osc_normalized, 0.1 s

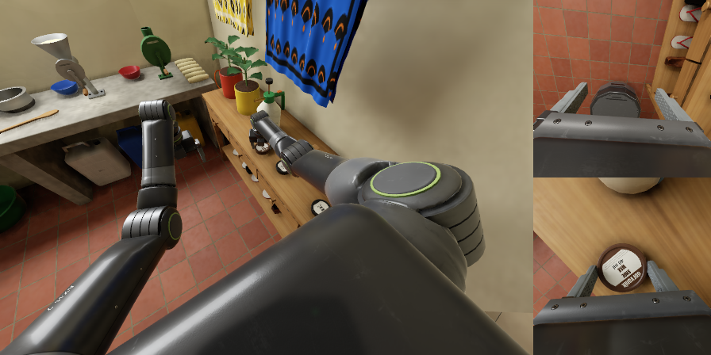R 691 -376 29, 21 -15 -97, -57 -82 1, 81. L 606 -15 199, 0 0 -100, 0 -100 0, 110. Camera 113 -39 689, 49 -31 -81, -53 -85 0

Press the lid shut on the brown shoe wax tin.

[0.006, 0.000, 0.030, 0.000, 0.000, 0.000, -0.29, 0.000, 0.000, 0.000, 0.000, 0.000, 0.000, -1.00]
